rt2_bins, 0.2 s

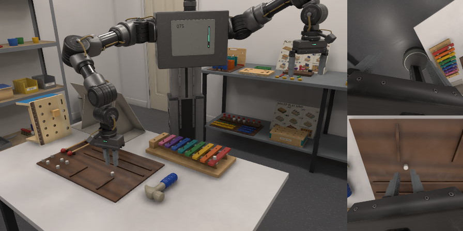R 501 -411 69, 0 0 -100, -49 -87 0, 27. L 537 353 402, 0 0 -100, 0 -100 0, 110. Base. Camera 1507 -284 643, -93 12 -36, 14 99 -3

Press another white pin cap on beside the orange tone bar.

0 128 127 122 128 128 128 193 128 128 128 128 128 128 0 128 128 128
